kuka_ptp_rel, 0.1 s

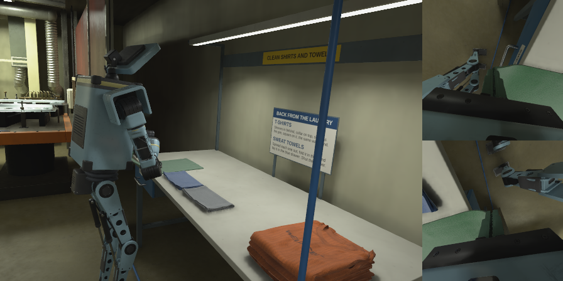R joints 24 7 -62 117 -152 109 172, 207 41 863, -6 19 -98, -99 14 9, 3. L joints 9 60 -28 131 -124 93 -49, 238 306 868, -8 -5 -100, 99 -14 -7, 2. Torso joints 518. Base. Camera -528 -1572 1404, 60 77 -20, 79 -61 6

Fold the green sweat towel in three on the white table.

R: PTP_REL {A1 1.27, A2 -0.67, A3 1.95, A4 -0.58, A5 2.05, A6 1.19, A7 -0.59}
R: GRIP(6.0)
L: PTP_REL {A1 3.38, A2 -1.36, A3 -0.32, A4 -1.22, A5 1.74, A6 2.93, A7 -0.11}
L: GRIP(0.0)
